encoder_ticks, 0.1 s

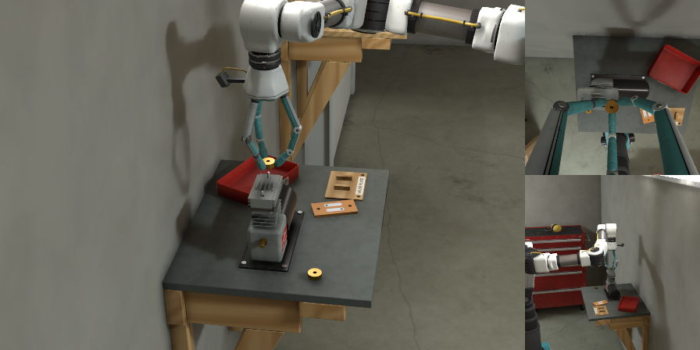R joints 101 24 -79 93 95 -103 -162, 627 -39 1000, 0 0 -100, -61 -79 0, 22, tips 0 -18 199, 15 8 199, -15 8 198. Torso joints 280. Base. Camera 567 1456 1832, 4 -87 -50, -100 -3 -4
3197,2318,1152,3103,3134,875,203,22,0,-18,199,15,8,199,-15,8,198,280,0,0,2048

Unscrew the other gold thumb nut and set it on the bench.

3213,2343,1162,3225,3120,909,304,7,0,-11,197,8,2,196,-10,4,197,280,0,0,2048
